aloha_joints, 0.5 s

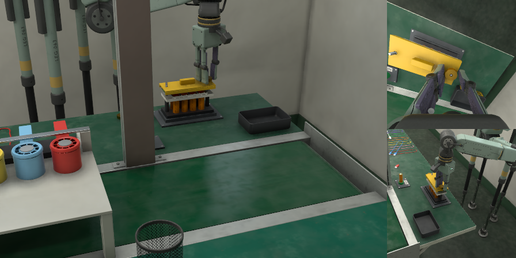R joints -53 103 78 99 75 99 -44, 722 17 123, 0 0 -100, 7 100 0, 31. Torso joints 547. Camera 1673 -971 633, -64 63 -45, 70 72 1
[-0.933, 1.800, 1.369, 1.733, 1.306, 1.728, -0.771, 0.26, 0.547]

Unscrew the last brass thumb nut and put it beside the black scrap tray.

[-0.926, 1.772, 1.347, 1.732, 1.332, 1.752, 0.410, 0.26, 0.547]
